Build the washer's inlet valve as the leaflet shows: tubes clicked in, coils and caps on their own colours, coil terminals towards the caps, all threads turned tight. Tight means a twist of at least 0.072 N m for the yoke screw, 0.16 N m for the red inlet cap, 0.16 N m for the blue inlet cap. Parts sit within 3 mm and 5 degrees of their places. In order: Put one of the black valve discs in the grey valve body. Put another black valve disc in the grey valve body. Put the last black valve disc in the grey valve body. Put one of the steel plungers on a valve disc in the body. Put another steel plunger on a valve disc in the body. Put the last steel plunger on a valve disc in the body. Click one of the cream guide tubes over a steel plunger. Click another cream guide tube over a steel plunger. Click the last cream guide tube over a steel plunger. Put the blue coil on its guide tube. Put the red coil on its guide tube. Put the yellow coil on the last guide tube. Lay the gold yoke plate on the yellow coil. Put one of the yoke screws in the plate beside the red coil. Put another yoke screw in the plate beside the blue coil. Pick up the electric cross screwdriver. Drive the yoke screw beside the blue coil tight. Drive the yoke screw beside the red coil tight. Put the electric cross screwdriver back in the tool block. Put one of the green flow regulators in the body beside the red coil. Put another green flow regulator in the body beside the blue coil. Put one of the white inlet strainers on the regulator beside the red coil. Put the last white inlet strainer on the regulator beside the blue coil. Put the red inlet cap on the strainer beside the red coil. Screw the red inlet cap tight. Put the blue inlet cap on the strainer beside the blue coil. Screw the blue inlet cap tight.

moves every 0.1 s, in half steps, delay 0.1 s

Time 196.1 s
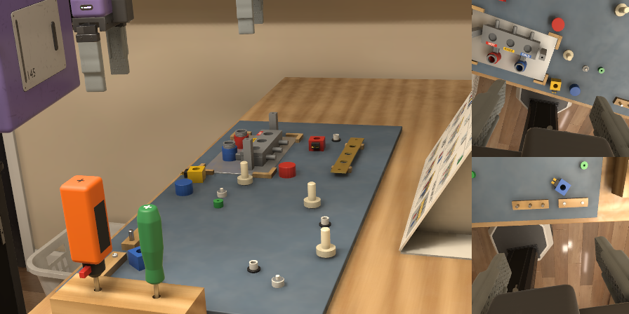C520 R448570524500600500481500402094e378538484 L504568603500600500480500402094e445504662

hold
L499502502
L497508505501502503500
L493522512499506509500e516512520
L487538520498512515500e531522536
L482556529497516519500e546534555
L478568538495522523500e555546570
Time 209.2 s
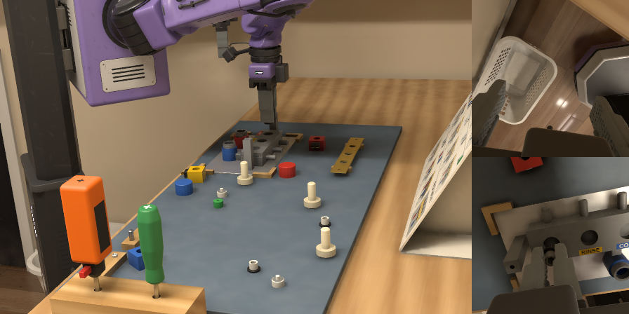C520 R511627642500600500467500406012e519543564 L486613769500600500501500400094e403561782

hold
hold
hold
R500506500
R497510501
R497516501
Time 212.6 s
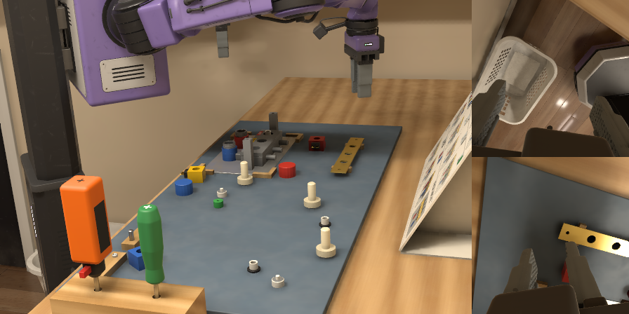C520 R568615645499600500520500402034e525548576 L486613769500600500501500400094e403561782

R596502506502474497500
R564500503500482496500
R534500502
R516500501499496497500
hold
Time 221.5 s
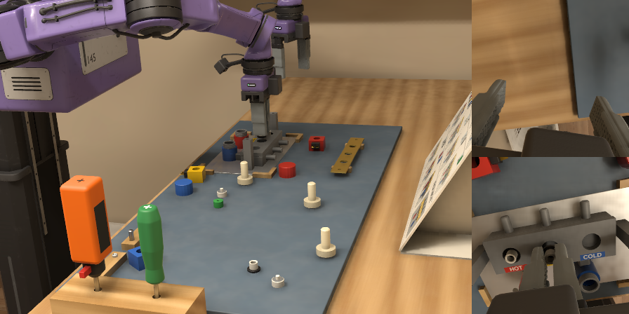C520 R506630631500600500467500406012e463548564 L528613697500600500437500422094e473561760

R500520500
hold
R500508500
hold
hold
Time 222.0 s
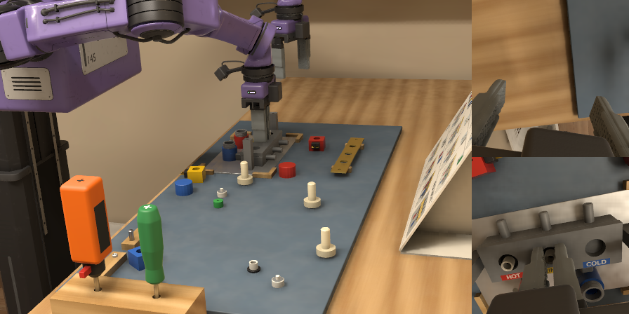C520 R506633631500600500467500406012e464549564 L528613697500600500437500422094e473561760

hold
R500500500500500500512
hold
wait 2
R498498499
R498482499
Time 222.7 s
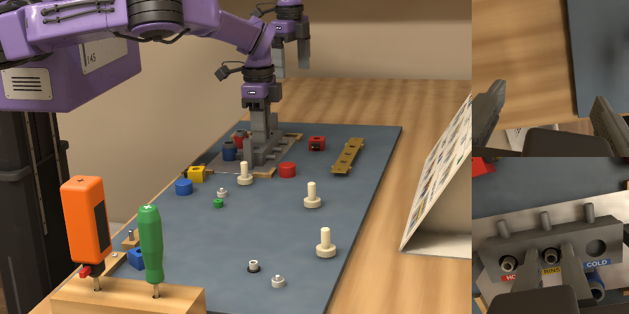C520 R506633631500600500467500406024e464549564 L528613697500600500437500422094e473561760

R499462497e495482492
R500434496e491470487
R500416486
R497416460
R494430427500500500510e468458438
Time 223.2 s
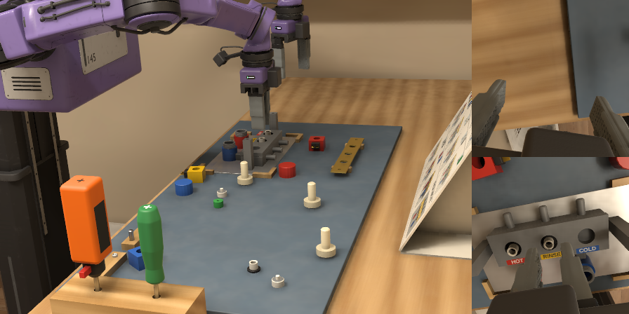C520 R506621629500600500467500406024e462543561 L528613697500600500437500422094e473561760

R491454390e458474409
R490474362e446488390
R489488342e436498384
R488498332e428506386
R486500331e420512390
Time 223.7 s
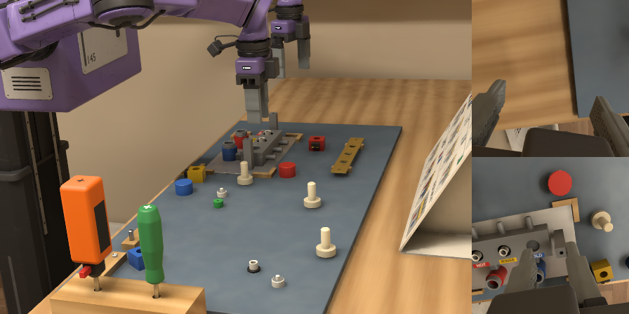C520 R504615603501600501467501406034e451540541 L528613697500600500437500422094e473561760

R486502331e417516400
R486502331e413516409
R486502331e410522417
R486502331e413524428
R486502331e414522438
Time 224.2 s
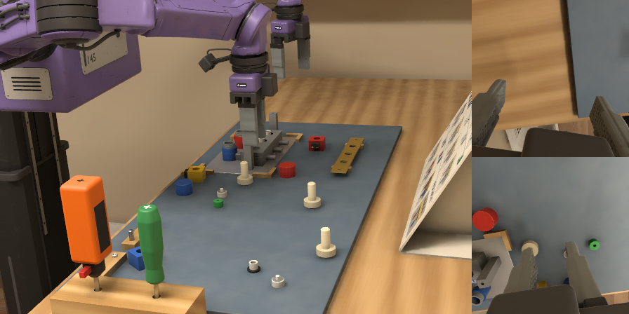C520 R501615570501600501467501406034e433544523 L528613697500600500437500422094e473561760

R486502331e419522449
R488502332e425522457
R488500332e434524466
R488502332e442522473
R486502331e452520479
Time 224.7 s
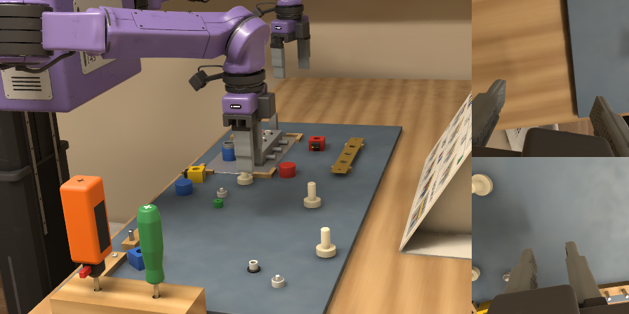C520 R499615537500600501467501406034e418548514 L528613697500600500437500422094e473561760

R487508333e459522483
R487522345498498499500
R488544362
R491568395
R494580427497500501500
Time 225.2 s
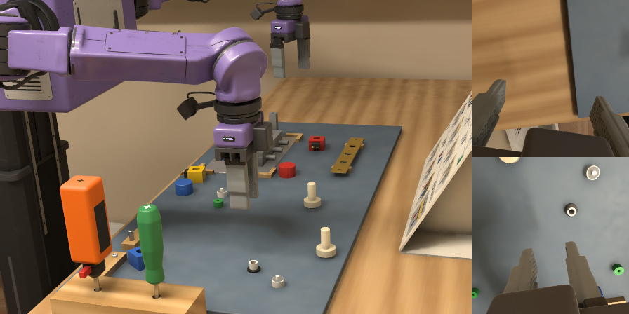C520 R496620508500600501468501405034e413553512 L528613697500600500437500422094e473561760

R498574461
R499558483
R500534496
hold
hold
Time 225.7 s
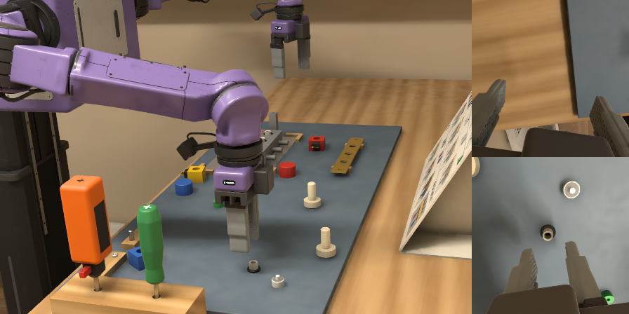C520 R496631503500600500467500405034e414556512 L528613697500600500437500422094e473561760

hold
hold
R506510499
R511520498
R514534497
R517542496
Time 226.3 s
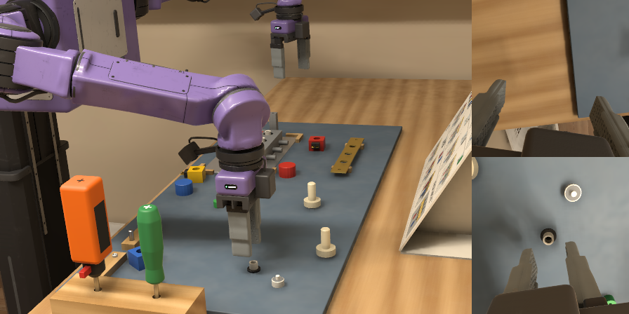C520 R497633502500600500467500405034e416557513 L528613697500600500437500422094e473561760

R513538499
R507530497e511518502
R503516499
R498508499501500498466
hold
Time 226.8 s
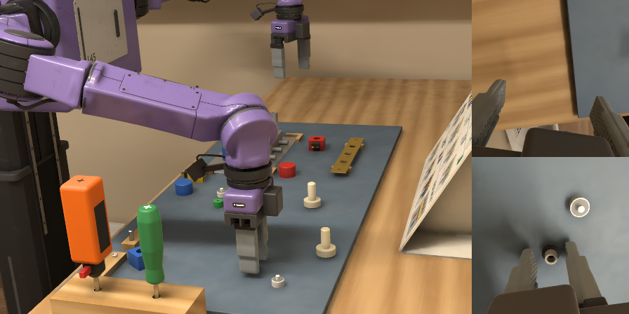C520 R498639502500600500467500405034e419559513 L528613697500600500437500422094e473561760

hold
R500500500500500500500
R500498500
R500482500
R501460503
R500420512
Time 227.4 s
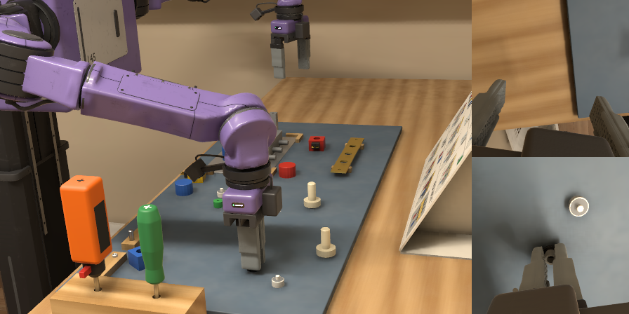C520 R498637502500600500467500405012e418559513 L528613697500600500437500422094e473561760

R502390527
R501382555
R502394584e488464500
R502428620
R504460644
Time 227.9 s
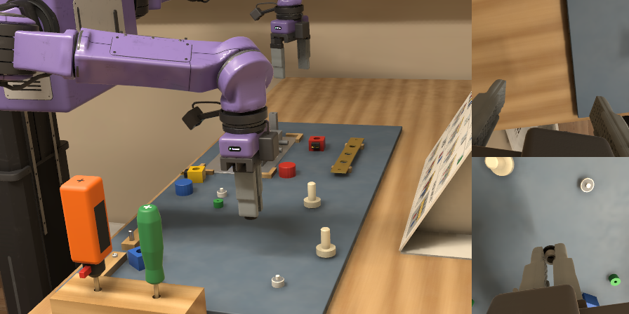C520 R499617513501600500467500405012e415551513 L528613697500600500437500422094e473561760

R503482663
R504494670e539480517
R503498672e552484523
R503500672e557482529
R503500672e565478536
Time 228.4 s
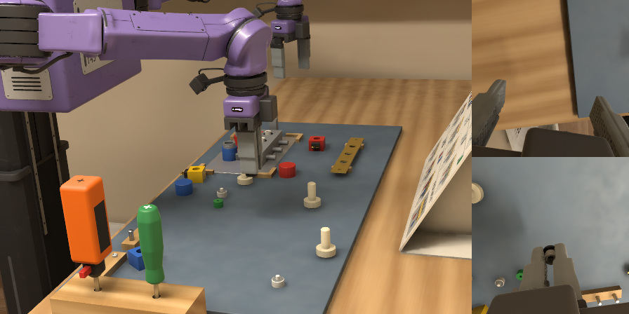C520 R500615546500600499467500405012e422547516 L528613697500600500437500422094e473561760

R503500672e574474547
R504500670e579476555
R503500672e584476565
R504500670e586482573
R503500672e585482582
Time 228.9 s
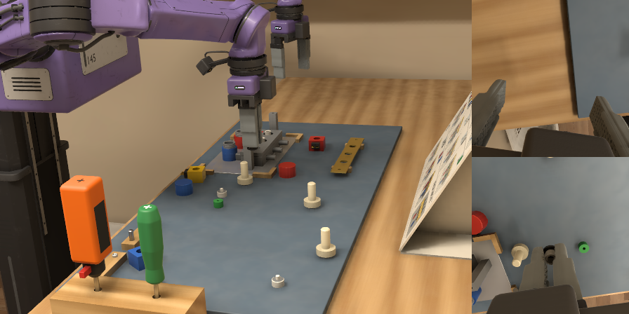C520 R501615580500600499467500405012e438542527 L528613697500600500437500422094e473561760

R502502669e583484593
R502504669e581488603
R502514658e572498603
R502526639e564510597
R501548600e548524573
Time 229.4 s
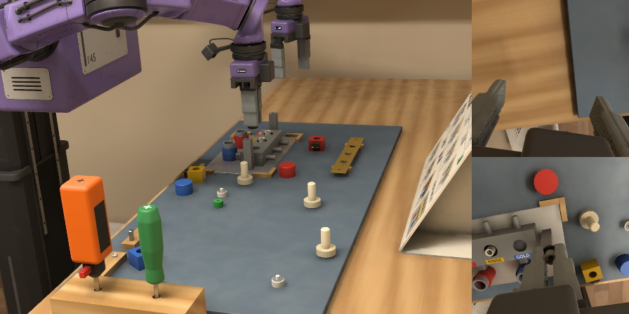C520 R502616609500600499467499405012e452539542 L528613697500600500437500422094e473561760

R502562560e534532547
R502562527e519534522
R501552510
R502532501
R500516500
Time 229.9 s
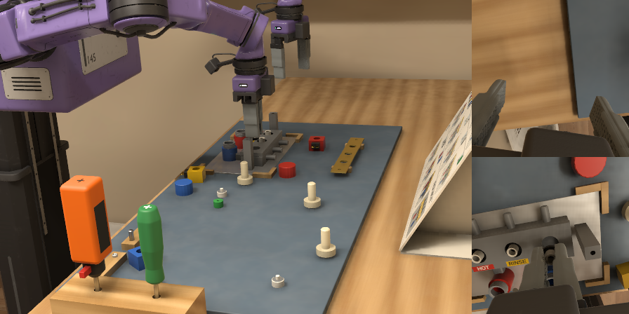C520 R502627620500600500467500405012e459545552 L528613697500600500437500422094e473561760

hold
hold
hold
R500504500
R500510500
R500518500
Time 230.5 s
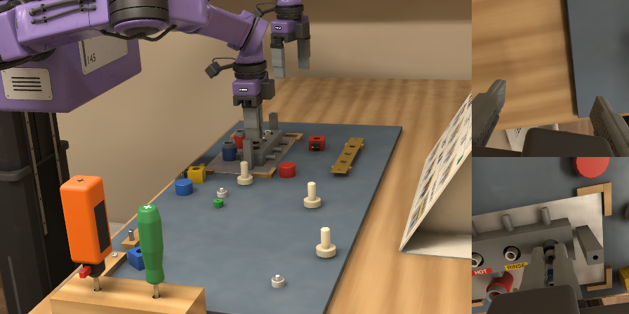C520 R502628620500600500467500405012e459546553 L528613697500600500437500422094e473561760

R500522500
R500522500
R500520500
R498514499
hold
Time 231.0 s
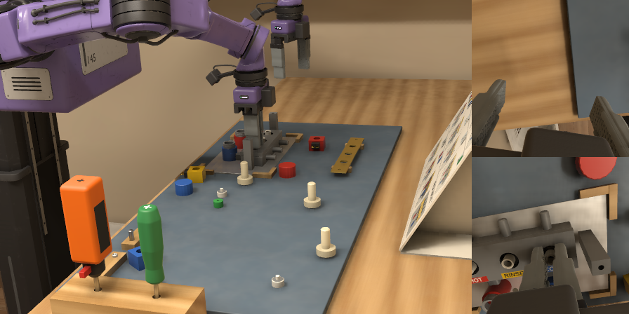C520 R502633620500600500467500405012e460548553 L528613697500600500437500422094e473561760

hold
R500500500
hold
hold
R500500500499500502512
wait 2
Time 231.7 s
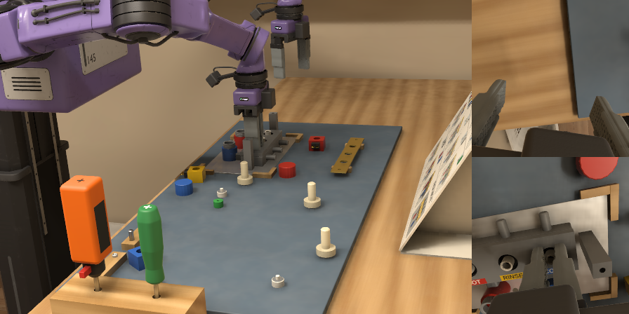C520 R502633620500600500467500405024e460548554 L528613697500600500437500422094e473561760

R500500500500500500500
R500488500
R500470500e494488491
R498442496e488474485
R494418491e483460482
R479412470e470450465
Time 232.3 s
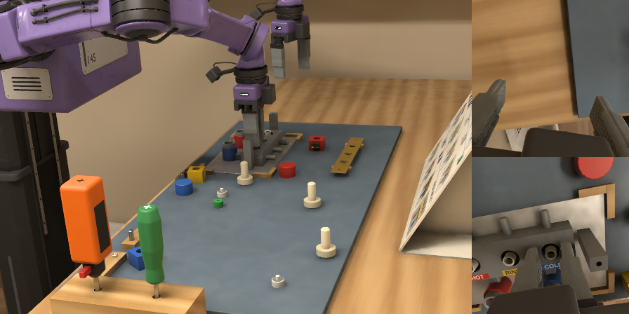C520 R502628619500600500467500405024e459545552 L528613697500600500437500422094e473561760

R459422441e452452437
R437446406e431462407
R419470378e408476383
R406486360e389490373
R399496353e373504375
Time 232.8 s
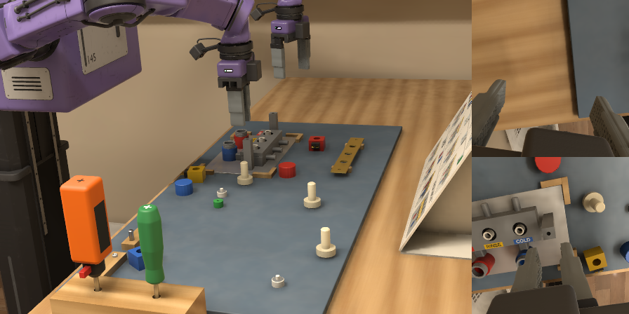C520 R492615605501600500468500405024e445537535 L528613697500600500437500422094e473561760

R397500352e356516380
R397502352e341528392
R398502350e325540406
R398502350e310556423
R397506352e300572442
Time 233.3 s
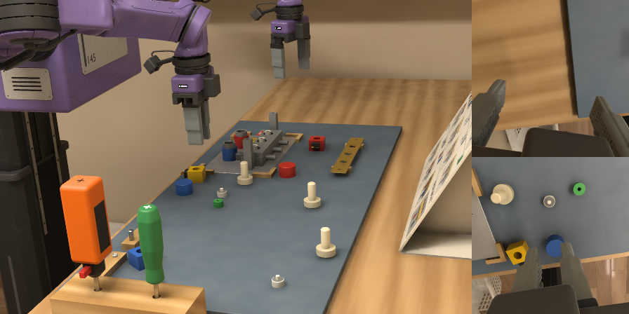C520 R472615576501600500467501405024e412543513 L528613697500600500437500422094e473561760

R398514355e297592466
R409530371
R426554396
R448566429
R472564459
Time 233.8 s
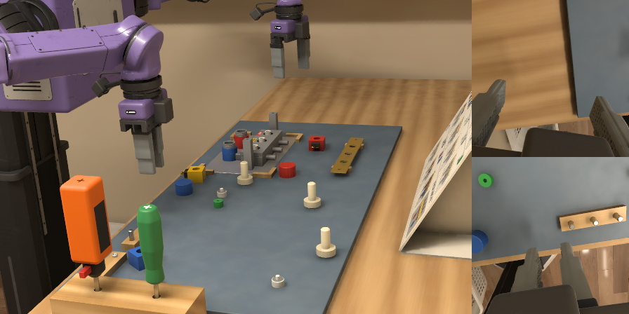C520 R454619550501600501467501405024e378560511 L528613697500600500437500422094e473561760

R487546480
R495526492
hold
R498504499
hold
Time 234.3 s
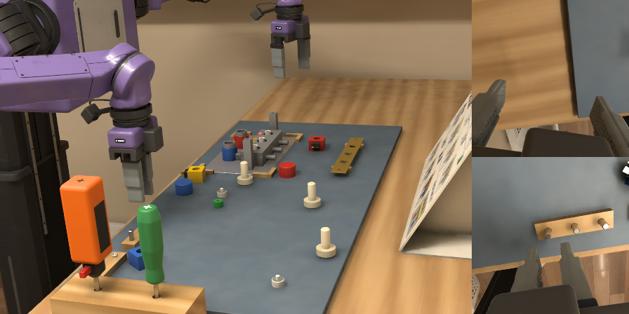C520 R452627546500600500467500405024e376562511 L528613697500600500437500422094e473561760

hold
R506512499
R511524498
R515540495
R515548495
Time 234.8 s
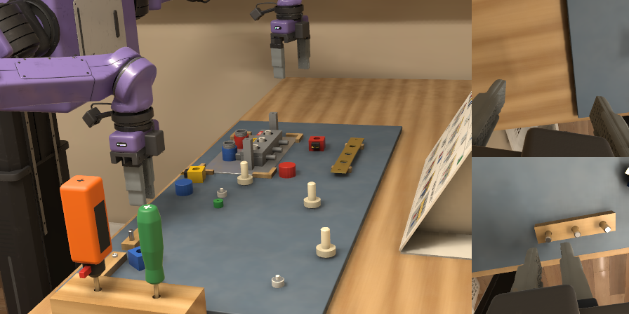C520 R453629546500600500467500405024e377562511 L528613697500600500437500422094e473561760

R511546498
R506536499
R503522499
R500510500501500498476
hold
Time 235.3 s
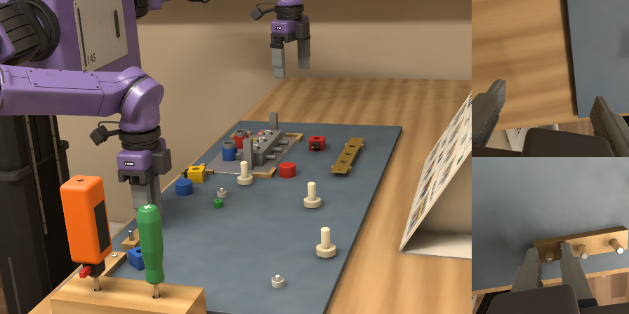C520 R454637546500600500467500405012e381560510 L528613697500600500437500422094e473561760

hold
hold
R500496500
R500482500
R502460501
R505424508
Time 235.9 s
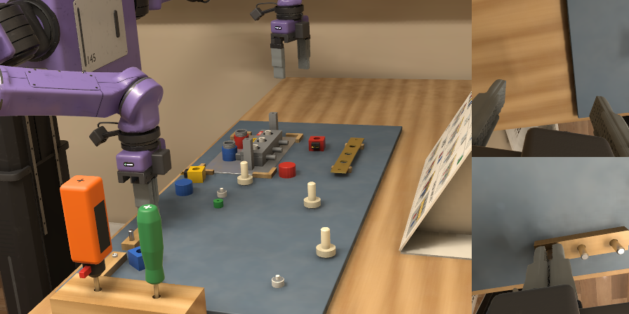C520 R454635546500600500467500405006e380561510 L528613697500600500437500422094e473561760

R512398522
R527394550
R544408580
R561440609e638416502
R573466631e666414518
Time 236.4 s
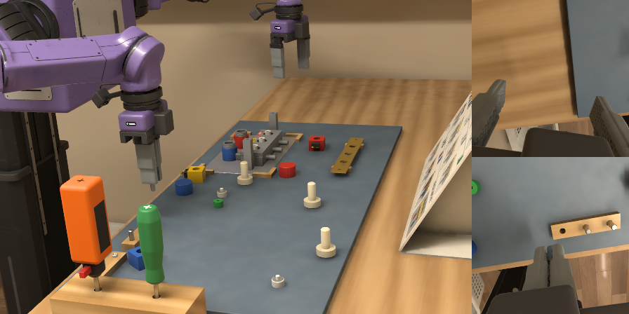C520 R459618553501600500467500405006e391552510 L528613697500600500437500422094e473561760

R581488646e682422537
R582496651e683434559
R583500654e677446579
R583500654e665458595
R583500654e652470608
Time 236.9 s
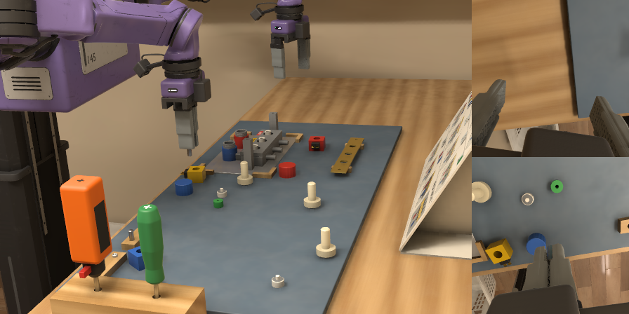C520 R475615581499600499467499406006e427538521 L528613697500600500437500422094e473561760

R584500652e636482614
R584500652e623494623
R584500652e611502632
R583500654e598510637
R583502654e585516643
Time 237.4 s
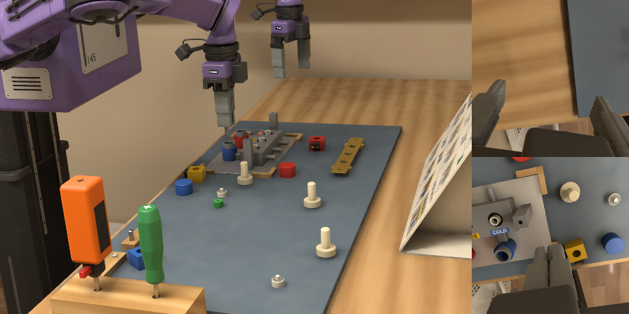C520 R492615610499600499467499405006e452536545 L528613697500600500437500422094e473561760

R580506650e572526645
R577514643e560538642
R565530619
R548546589
R530550554
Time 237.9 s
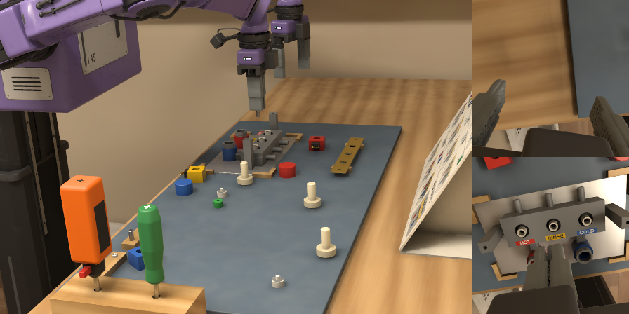C520 R506616636499600499467499405006e463541567 L528613697500600500437500422094e473561760

R515546526
R506530509
R502516501
hold
hold
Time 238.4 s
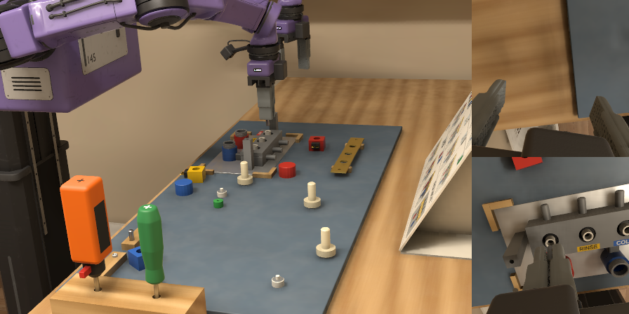C520 R510624642500600500467500405006e465546575 L528613697500600500437500422094e473561760

hold
R498506499
R498512499
R497518501
R499522502
R500522500e503516502
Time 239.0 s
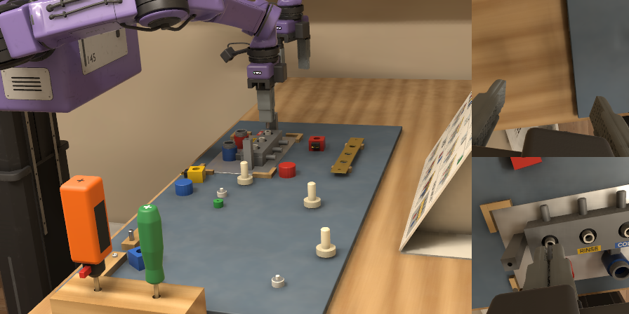C520 R510626642500600500467500405006e465547575 L528613697500600500437500422094e473561760

R500520500e503516502
Re503514499
hold
R500502500
hold
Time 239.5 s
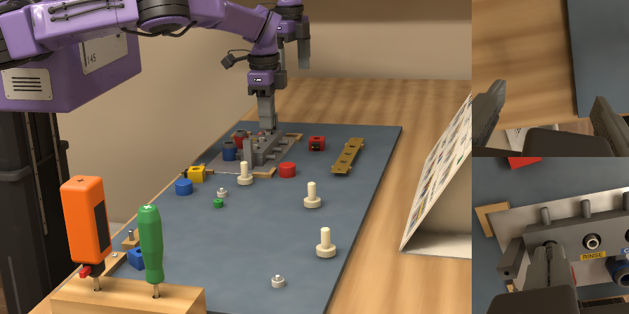C520 R510629642500600500467500405006e466549575 L528613697500600500437500422094e473561760

hold
R500500500499500502512
hold
hold
hold
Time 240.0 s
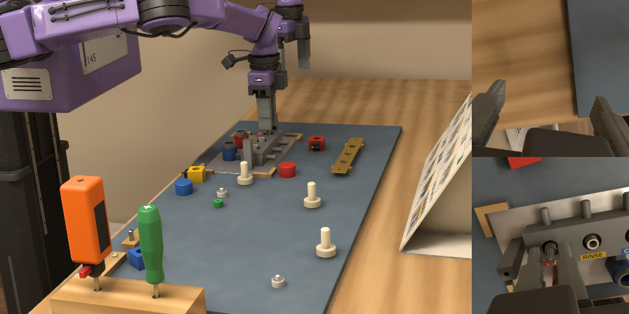C520 R510629642500600500467500405018e466550576 L528613697500600500437500422094e473561760

R498490499
R498470499
R496446491
R488428478
R473428450500500500506e480450438
R452442415e469452403
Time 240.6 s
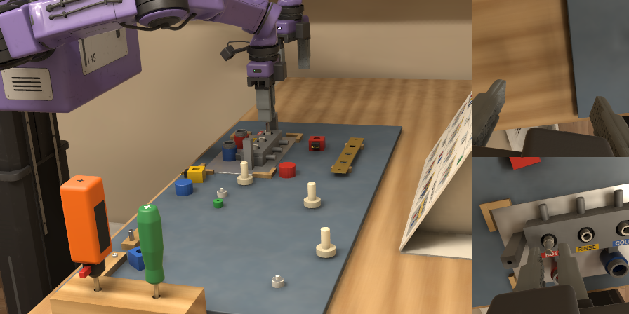C520 R509621641500600500467500405020e464543572 L528613697500600500437500422094e473561760

R434462383500500500500e455458372
R421480360e440464358
R412492350e426474354
R408498345e412484355
R408500345e399494360
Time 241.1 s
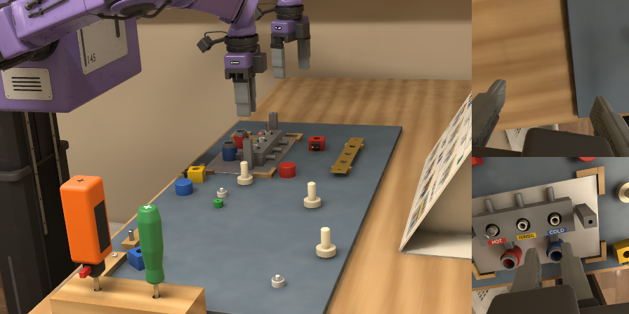C520 R496615617501600500467501405024e452536545 L528613697500600500437500422094e473561760

R408502345e382502364
R408500345e369512375
R408502345e353520384
R408500345e339532396
R408502345e324552408
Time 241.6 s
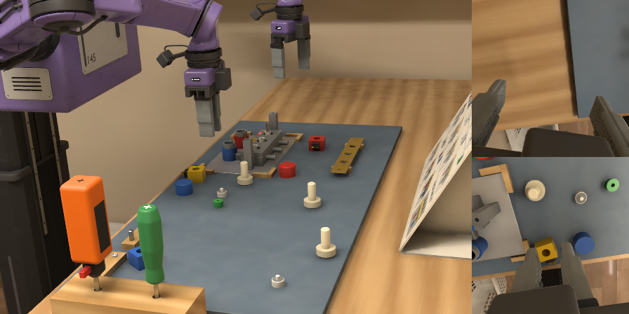C520 R478615587501600501467501405024e425538520 L528613697500600500437500422094e473561760

R408502345
R408502345
R409506348
R411514349
R419532366
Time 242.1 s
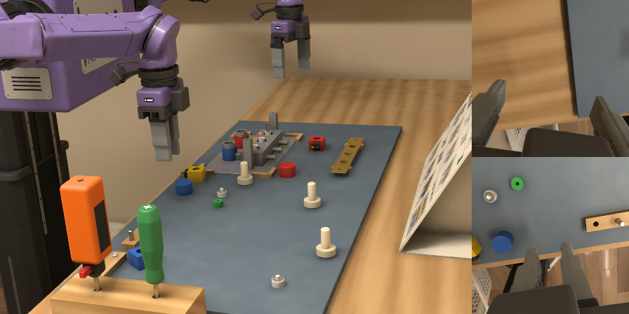C520 R460615556501600501467501405024e386555510 L528613697500600500437500422094e473561760

R434554392
R454566426
R473562457
R488546478
hold
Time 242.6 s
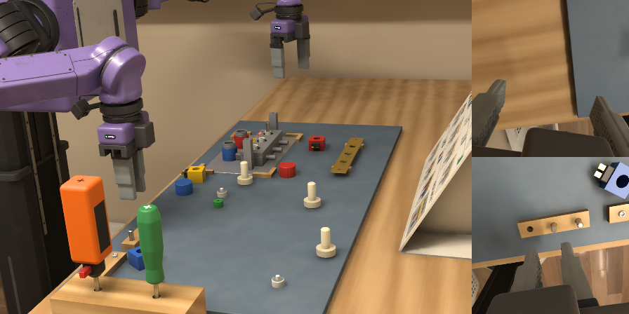C520 R449625539500600501468501405024e368567514 L528613697500600500437500422094e473561760

hold
hold
hold
R507512500
R514524497
